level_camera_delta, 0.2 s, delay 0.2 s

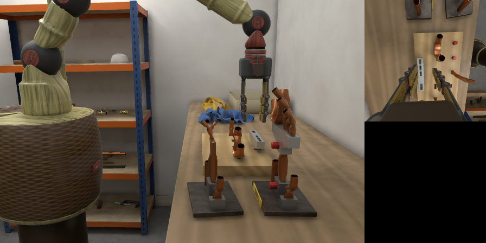R 224 192 932, 0 100 -1, -100 0 4, 44. Camera 345, 0 22 98, 100 2 0

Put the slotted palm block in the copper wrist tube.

R522547538501502499500
